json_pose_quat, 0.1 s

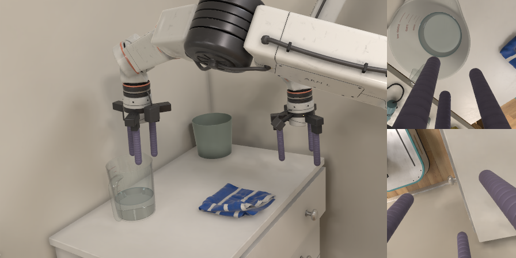R 483 -130 893, -3 -2 -100, 88 47 -4, 99. L 771 191 977, 9 0 -100, -56 -83 -5, 47. Camera 51 948 1383, 56 -76 -32, -82 -56 -10
{"right": {"position": [0.483, -0.130, 0.893], "rotation": [0.010, -0.514, -0.857, 0.017], "gripper": 0.099}, "left": {"position": [0.771, 0.191, 0.977], "rotation": [0.011, -0.955, 0.293, -0.042], "gripper": 0.047}}

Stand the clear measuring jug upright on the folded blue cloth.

{"right": {"position": [0.484, -0.130, 0.892], "rotation": [0.010, -0.514, -0.857, 0.018]}, "left": {"position": [0.776, 0.192, 0.952], "rotation": [0.010, -0.955, 0.293, -0.042]}}
